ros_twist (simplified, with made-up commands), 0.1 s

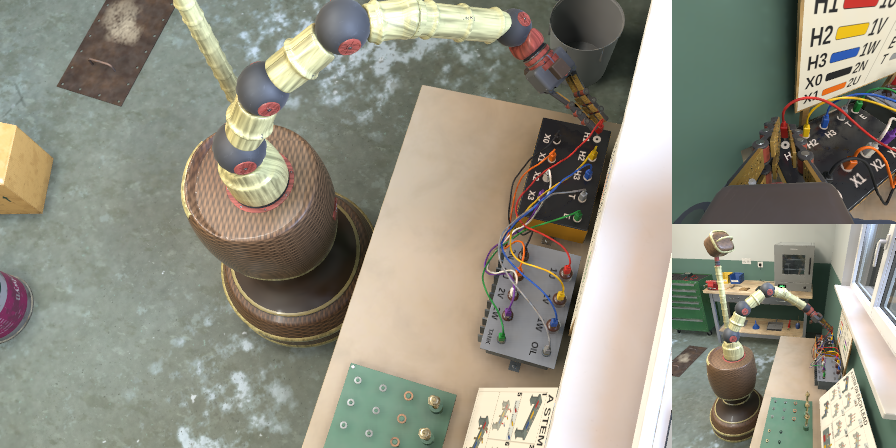R 844 93 154, 67 -55 -50, -64 -77 0, 12. Camera 609 -799 1788, -19 35 -92, 98 9 -17

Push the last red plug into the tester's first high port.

twist: {linear: {x: 0.004, y: -0.001, z: -0.009}, angular: {x: 0.00, y: 0.00, z: 0.00}}
gripper: {position: 0.000}
